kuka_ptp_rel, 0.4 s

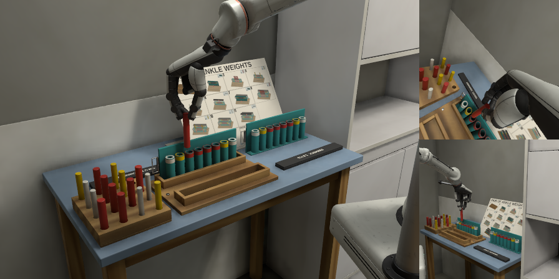R joints -45 10 103 -2 32 -17, 485 472 1012, 2 3 -100, 65 76 3, 7, tips 21 52 176, 34 82 178, 9 79 177, -14 61 79, -31 59 72. Torso joints 463. Base. Camera -548 593 1357, 91 -16 -38, -18 -98 -1

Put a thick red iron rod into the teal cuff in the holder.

PTP_REL {A1 0.65, A2 -0.24, A3 0.94, A4 1.32, A5 -1.17, A6 -1.23}
GRIP(0.0)
